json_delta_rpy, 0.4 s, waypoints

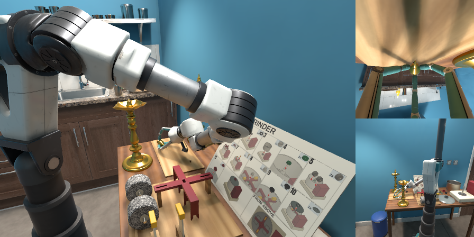R 537 -134 30, 39 73 -55, -63 65 42, 28, tips 0 -21 199, 18 12 199, -16 10 198. Base. Camera -297 -559 509, 87 34 -35, 34 -94 -5

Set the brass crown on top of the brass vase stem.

{"arm": {"position": {"x": 0.1, "y": 0.2, "z": 5.6}, "grip": 0.07, "thumb": {"thumb_x": 0.0, "thumb_y": 10.4, "thumb_z": -2.8}, "index": {"index_x": -13.4, "index_y": -10.6, "index_z": -5.0}, "middle": {"middle_x": 12.2, "middle_y": -7.1, "middle_z": -4.2}}, "base": {"forward": -0.1, "left": 0.1, "turn_left": 0.0}}
